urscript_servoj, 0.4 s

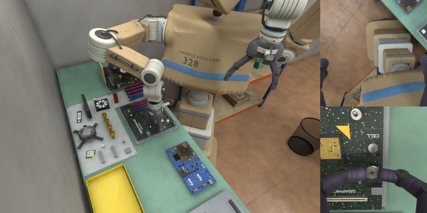R joints 101 21 -108 116 -70 5 143, 314 -151 40, -6 6 -100, 75 67 0, 14, tips 0 -17 130, 0 13 130. L joints 161 17 -111 108 -69 62 -89, 279 153 353, 0 0 -100, 0 -100 0, 126, tips 0 75 146, 0 -74 147. Torso joints 458. Base. Camera 837 1 719, -68 -18 -71, -29 96 3
servoj([1.7712, 0.3646, -1.8855, 2.0292, -1.2154, 0.0789, 2.4886]) # right
rq_move(228) # right
set_thumb([0.000, -0.017, 0.130]) # right
set_index([0.000, 0.013, 0.130]) # right
servoj([2.8105, 0.2947, -1.9431, 1.8931, -1.2065, 1.0905, -1.5604]) # left
rq_move(0) # left
set_thumb([0.000, 0.075, 0.146]) # left
set_index([0.000, -0.074, 0.147]) # left
set_torso([0.458])
set_base([0.000, 0.000, 0.0000])

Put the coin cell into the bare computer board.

servoj([1.7521, 0.2060, -1.9206, 2.0703, -1.2264, -0.0219, 2.6188]) # right
rq_move(255) # right
set_thumb([0.000, -0.014, 0.128]) # right
set_index([0.000, 0.008, 0.128]) # right
servoj([2.8128, 0.2946, -1.9440, 1.8910, -1.2078, 1.0925, -1.5636]) # left
set_torso([0.457])
set_base([0.000, 0.000, 0.0002])
